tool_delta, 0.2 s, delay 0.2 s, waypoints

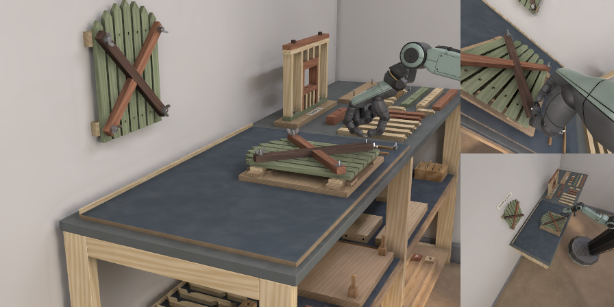R 366 486 1715, 0 100 0, -88 0 48, 4, tips 22 39 129, 24 70 131, 8 54 76, -14 52 67. Base. Camera 580, -1 29 96, 100 2 0

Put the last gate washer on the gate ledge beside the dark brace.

R498500501500499500496t501504498i501495498m500500501r500499501 B500500500
